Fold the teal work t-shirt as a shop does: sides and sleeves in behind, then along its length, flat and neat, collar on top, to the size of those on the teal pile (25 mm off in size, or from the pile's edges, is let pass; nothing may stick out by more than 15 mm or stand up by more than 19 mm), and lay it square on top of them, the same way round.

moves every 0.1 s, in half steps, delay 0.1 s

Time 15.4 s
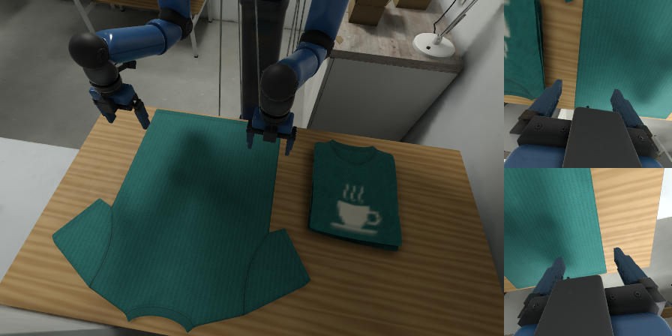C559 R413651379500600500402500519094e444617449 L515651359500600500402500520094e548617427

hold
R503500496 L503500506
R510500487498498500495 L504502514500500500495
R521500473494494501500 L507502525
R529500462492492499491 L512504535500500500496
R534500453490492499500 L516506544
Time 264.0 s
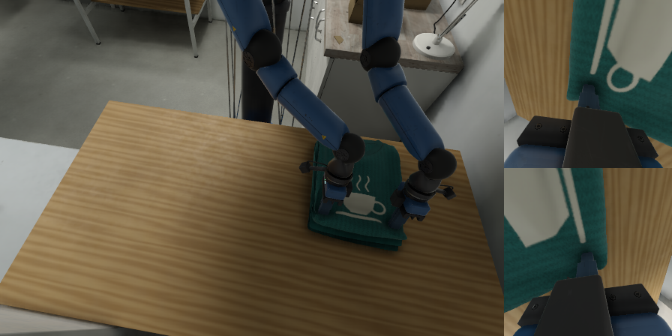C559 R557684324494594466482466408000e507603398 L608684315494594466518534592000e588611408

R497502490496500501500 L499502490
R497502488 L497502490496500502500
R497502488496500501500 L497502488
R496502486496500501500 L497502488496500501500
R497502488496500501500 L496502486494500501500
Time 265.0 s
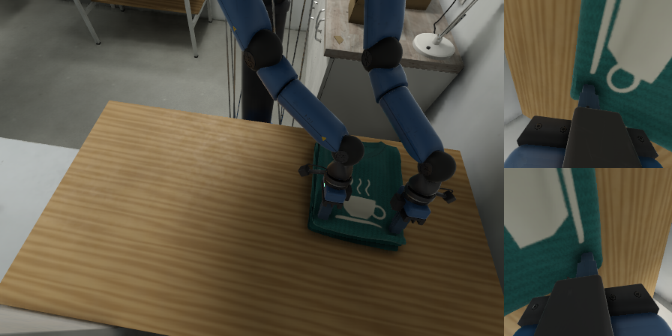C559 R556684321493592462483461410000e508603397 L607684311493592462517539590000e588610407

hold
R499502496498500502500 L499502496
R499502494 L499502494498500500500
R499502492498500500500 L499502490496500501500
R497502490496500501500 L499502490496500501500
R497502490496500501500 L497500488496500501500
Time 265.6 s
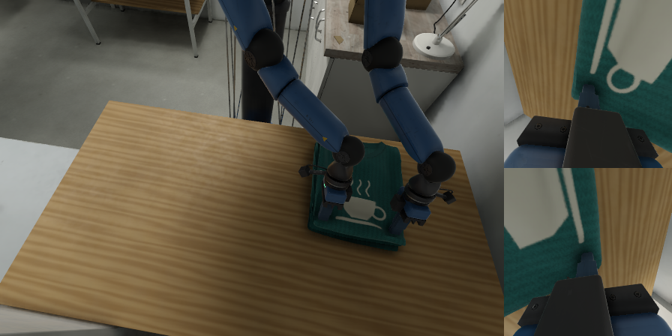C559 R556684320493591460483459410000e508602397 L607684310492591460517540590000e588610407

R497502490496500501500 L497502488496500501500
R497502488 L497502488496500501500
R499502490498500500500 L499502490
R499502494498500500500
hold
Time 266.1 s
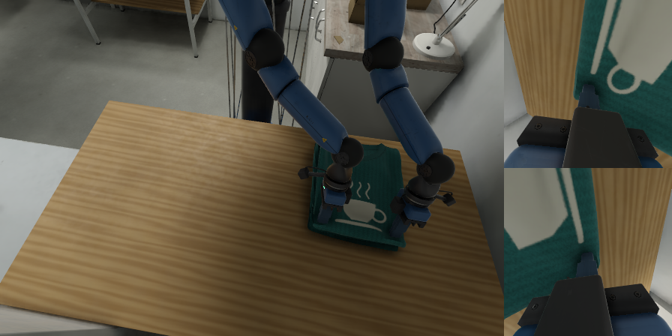C559 R555684317492590458483457411000e509601396 L606684308492590458517543589000e588609406

R500498498 L500498498
R500494498 L500496498
R500492498 L500492498
R500486500 L498486498
R500480502 L498478500
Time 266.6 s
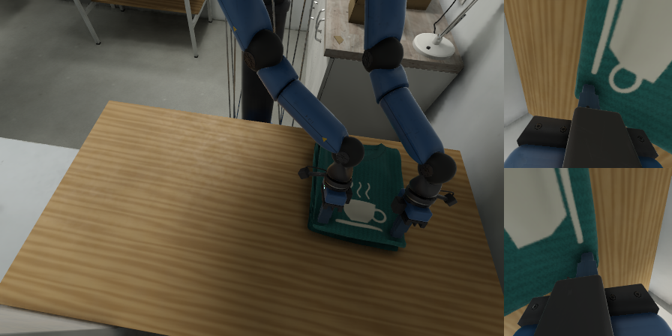C559 R555682317492590457483457411000e508602397 L606682307492590458517543589000e588610406

R500474502 L500472500
R500468500 L500468500
R500464500 L500466500
R500464500 L500464502
R500466500 L500466502
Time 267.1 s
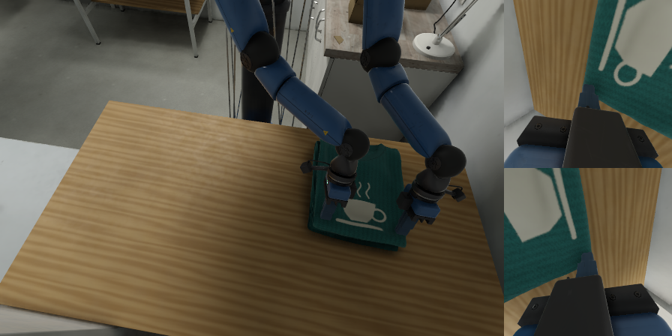C559 R555674317492590457483457412000e506605399 L606674307492590458517543589000e587611408

R500478500 L500480500
hold
hold
hold
R501496506500500500510 L501494504500500500510
R501490510500500500512 L501488510500500500512
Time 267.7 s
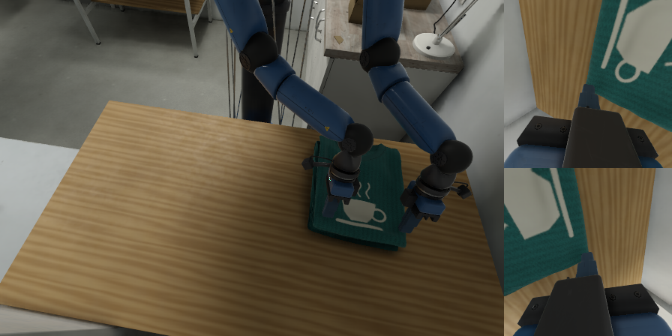C559 R555670317492590457483457412000e505605399 L606671307492590458517543589000e587611408

R502482516 L502482516
R505476522502500500524 L505476522500500500524
R505472526 L505472526502500500500
R505470528502500500511 L505470528502500500519
R506470530 L506470530502500500500
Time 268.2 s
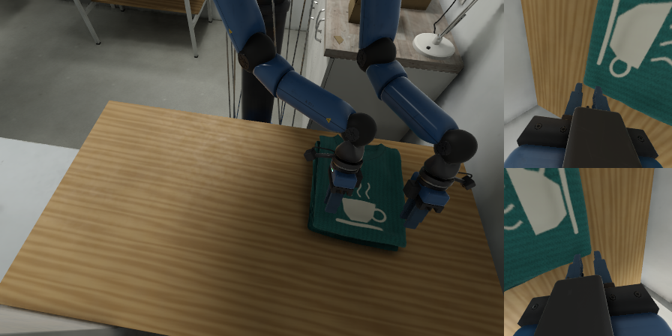C559 R556665322492590458483457411024e504608403 L607665312492591458517542589024e587614412

R506468530502500500511 L506470530502500500511
R504468530 L506468530502500500500
R505468528502500500511 L506468530502500500511
R505468528 L505468528502500500500
R506468530502500500511 L505470528504500499511
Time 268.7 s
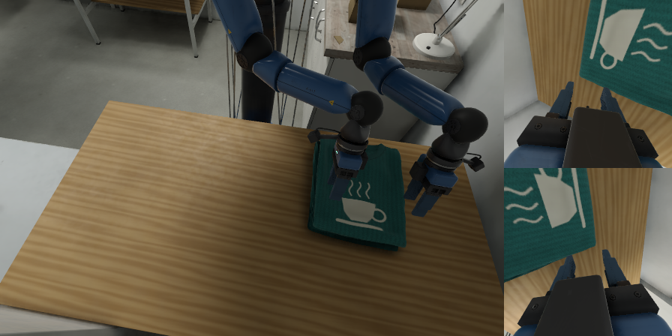C559 R558656330493591460483459410058e503611407 L609656320493591460517541590058e586616418

R506470530504500499500 L505468528
R506470530504500499511 L506468530502500500511
R506468530 L506468530
R505468528502500502508 L505468528502500500508
R505472526 L505472526
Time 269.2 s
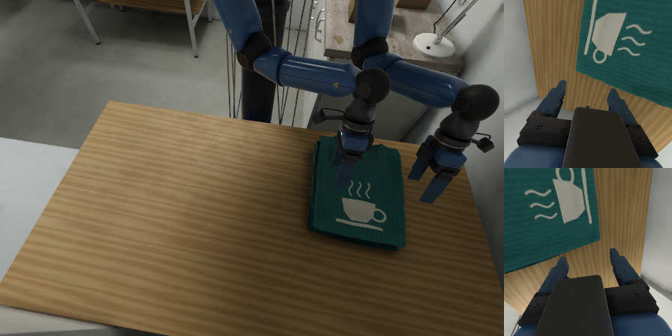C559 R559648338493592462483461410080e503612410 L610648328493592461517539590080e586618422

R505474522502502500504 L505476522502500500504
R504482516 L502482516
R503488512 L502488512
R501494506 L501494506502500502500
hold
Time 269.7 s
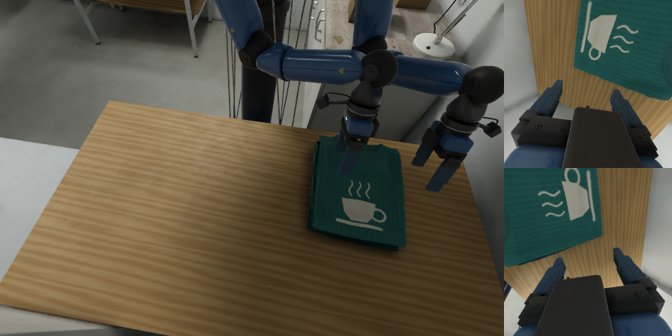C559 R560642343493593463482462409092e504612411 L611642333493592462517538591092e586619423

hold
hold
R500500502500502498500 L500502502500498500500
R499504504502508498494 L501504504502492502500
R499508506501512496500 L499506506504486503500
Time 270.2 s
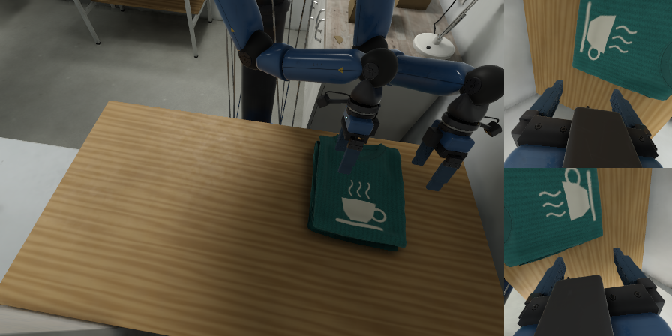C559 R560642344493593463481462409092e504612412 L611642334493593463516537591092e587618423

R499510506503516494488 L499510506504484503500
R499514510503522492500 L497514508505480505500
R499516510503526492492 L497516510507476507500
R500518512505526491500 L498518512509472507500
R500516512505528491493 L498518512509472507500
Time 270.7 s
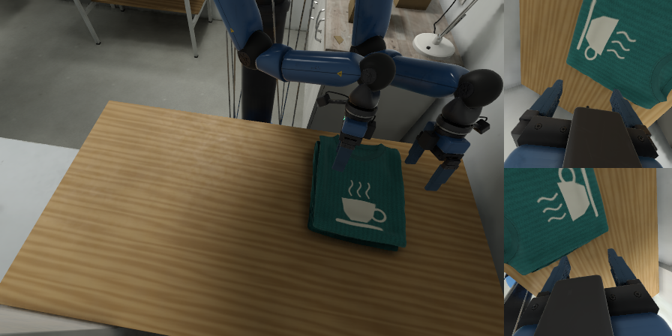C559 R560646346492594467461467414073e504612412 L611645336495594467496532595092e586619424

R500518512505528489500 L498518512507472507500
R500518512505528489494 L498518512507472507497
R498518512505528489500 L498518512509472507500
R500518512505528489493 L498518514509472507500
R500518512505530491500 L498518514507470507500
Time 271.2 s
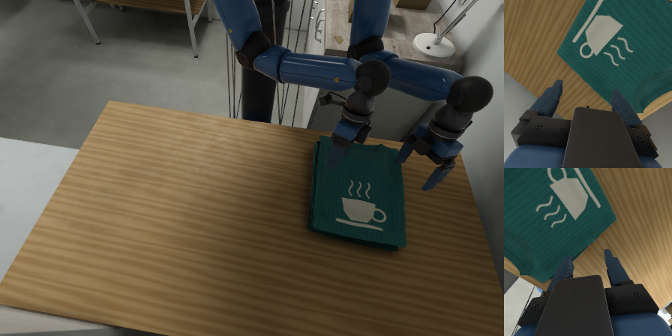C559 R560651349494596473436476427053e502613412 L610651339497596474468524592092e585619425

R502516512505530491493 L498518512507470507500
R502516512505528489500 L498516512509472507500
R499518510505528489493 L498516512509472507500
R497518510505528491500 L498518512507472505500
R498518512505528495494 L498518512508472503497
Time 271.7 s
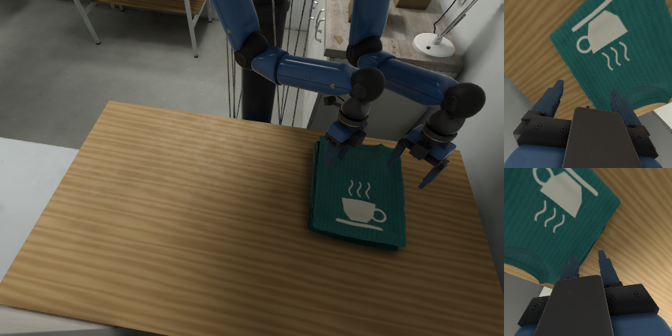C559 R560656352496598479417485447039e501614413 L610656343497598480442514580089e584620426

R500518514507530495500 L498516512508470501497
R500516512507530495493 L498516512508470501500
R500516512507528495500 L500518512508472501500
R500518512507528495493 L500518512506472501500
R498518512507530495500 L498518512506470503500
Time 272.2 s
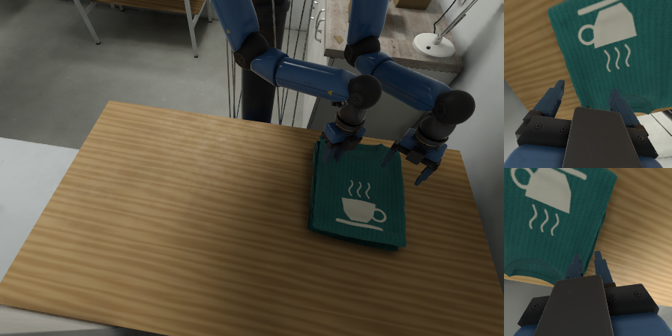C559 R560661356496599487405492471020e501614413 L609661346500599487422508562086e583620427

R500516512507530495493 L498516512508470503500
R500518512505530495500 L498516512508470501500
R500518512505528495496 L498516512508472501500
R500516512507528495500 L498516512508472501500
R501514510507526495500 L498516512508474501500
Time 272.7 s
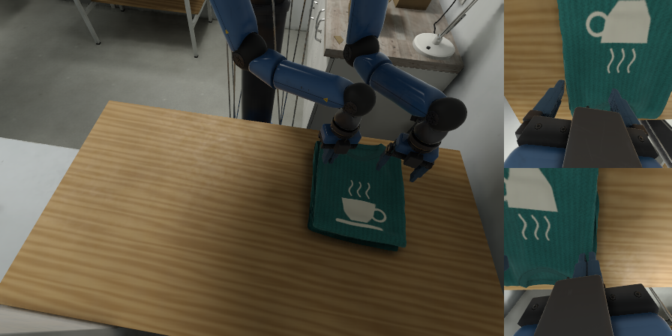C559 R560666359497600494400497499006e500614413 L609666350501600494408503538086e582620427

R501514510506522497500 L497514510506478501500
R499512508504520498494 L497510508504482501497
R501508506504514498500 L497508506504486501497
R501504504502510498500 L499506504502490502497
L500502502502494500497
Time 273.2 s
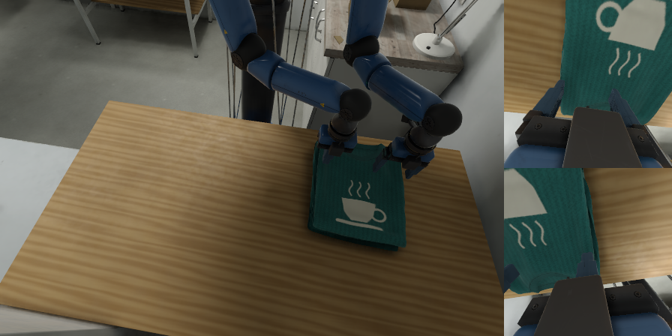C559 R560669361500600499402500517000e499615413 L608669352500600500402500521086e582620427

hold
L500498500500500500500
hold
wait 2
R500512500 L500512500
R500524500 L500524500
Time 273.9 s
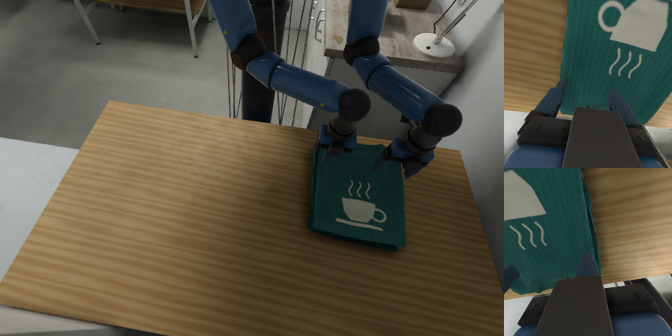C559 R560669361500600499402500519000e499615413 L608669352500600500402500519083e582620427

R500530502 L500530500
R500532500 L500532500
R498534500 L502534500
R500532500 L502532502
R500528500 L502526502
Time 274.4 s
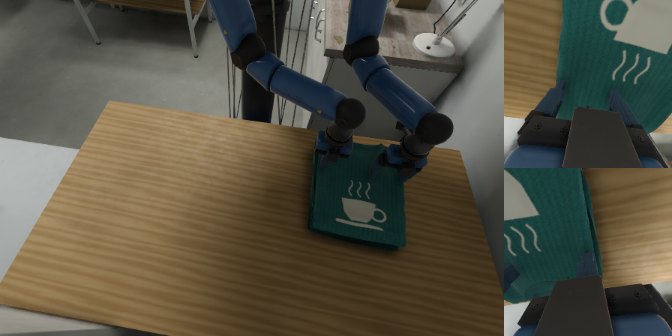C559 R560677361500600499402500519000e499615413 L608677352500600500402500519083e582620427

R500522500 L502522500
R500516500 L502518500
R500514500 L500514500
R500510500 L500510500
R500508500 L500508500
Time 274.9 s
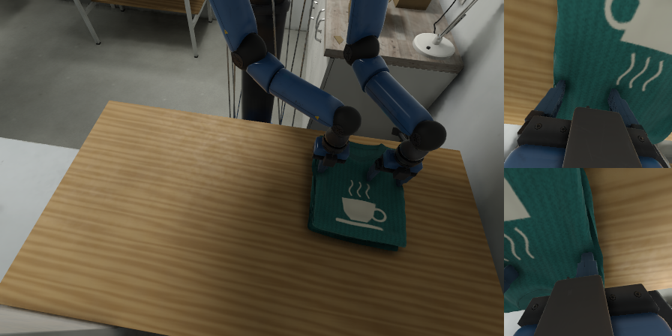C559 R560683361500600499402500519000e499614413 L609683352500600500402500519083e583620427

L500506500
R500504500
R500504500 L500504500
hold
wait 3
R500500500 L500500500
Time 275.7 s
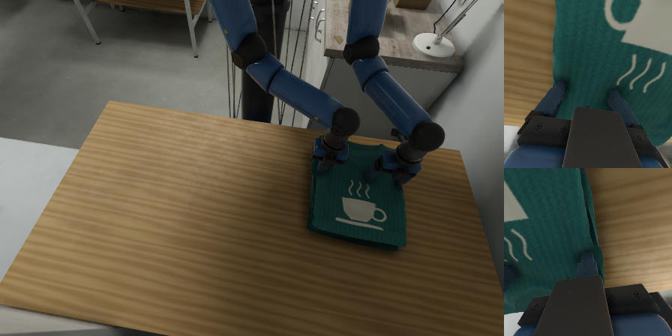C559 R560684361500600499402500519000e499614413 L609684352500600500402500519083e583620427

R500496500 L500496500
R500490500 L500490500
R500482500 L500482500
R500474502 L500474500
R500468502 L498470500
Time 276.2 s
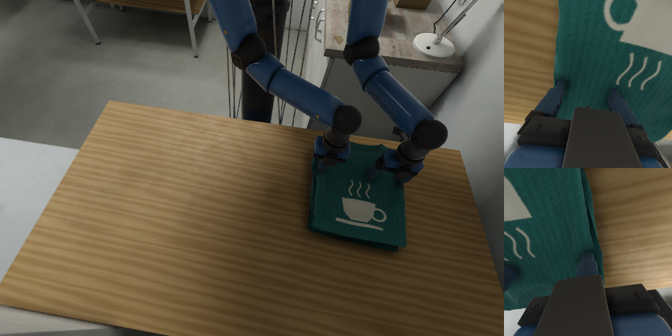C559 R560681361500600499402500519000e499615413 L609681352500600500402500519083e583620427

R500466500 L496466502
R500466500 L494464503
R500466500 L496466501
R498468500 L498470500
R498476500 L500476500
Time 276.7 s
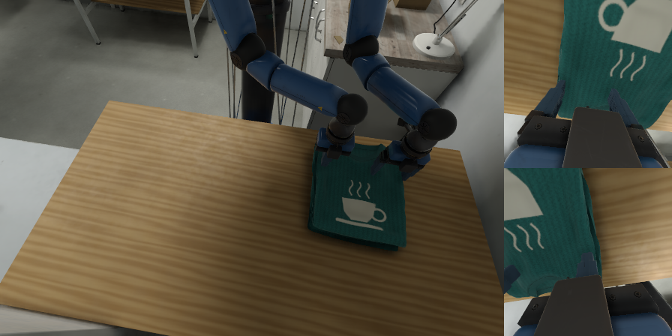C559 R560672361500600499402500519000e499615413 L608672352500600500402500519083e582621428

R500484500 L500484500
L500492500
L500496500
hold
hold
R495498476496500501500 L499500490
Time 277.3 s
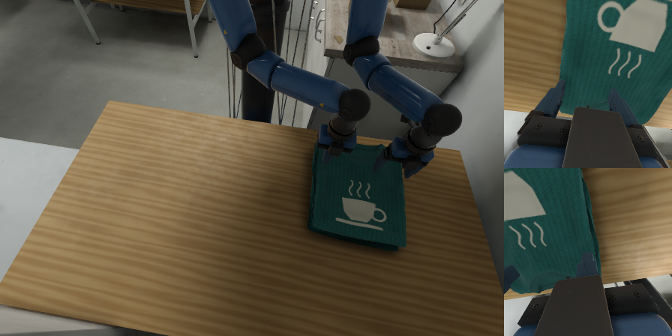C559 R560669361500600499402500519000e499615413 L608669352500600500402500519083e582620427

R490498453490500501500 L495500478
R489500445488500502500 L495502472
R489504445488500503500 L497504474
R489504445488500503500 L497506474
R489504445486500502500 L495508474
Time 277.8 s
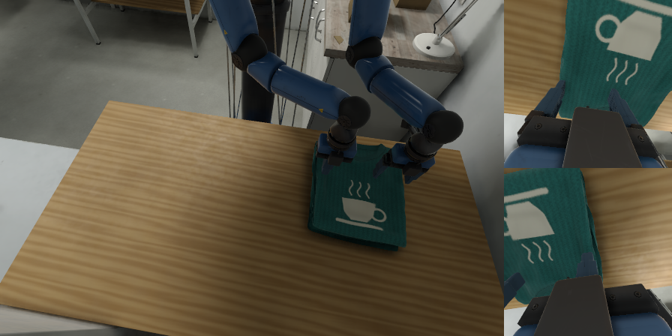C559 R558670350498600492402500519000e500613409 L607670347500600500402500519083e583619423

R489508447486500502500 L495510476
R489510447488500502500 L495510476
R489510445488500502500 L495512476
R489514445488500503500 L497514474
R491516445486500504500 L497518474
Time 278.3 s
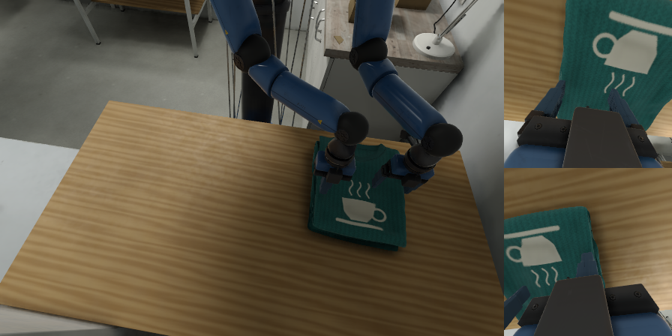C559 R555672335496598480402500519000e501610404 L606672340500600500402500519083e584616417

R490518451488500502500 L495520476
R494522470492500501500 L496524486
R497526490 L499526496
R500524500 L500526502
R500522502 L500522502
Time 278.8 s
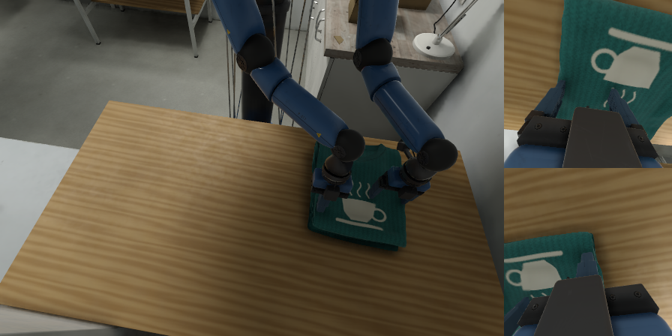C559 R553678325494596473402500519000e504606399 L605679335500600500402500519083e585614412

R500518502 L500518500
R500514500 L500514500
R500510500 L498512500
R500508500 L500510500
R500506500
